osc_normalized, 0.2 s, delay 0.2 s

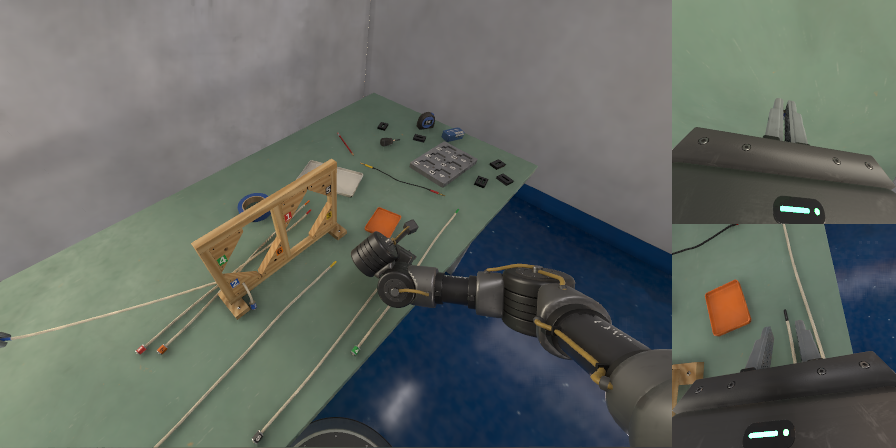R 579 -177 74, 53 -47 -71, -66 -75 0, 32. L 338 720 89, 3 -17 -98, 99 16 0, 5. Base. Head 0 50. Camera 127 0 725, 64 0 -77, 0 -100 0

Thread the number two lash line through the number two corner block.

[0.000, 0.000, 0.000, 0.000, 0.000, 0.000, 0.43, -0.041, 0.093, -0.017, 0.000, 0.000, 0.000, 1.00, 0.000, 0.000, 0.000, 0.000, 0.000]
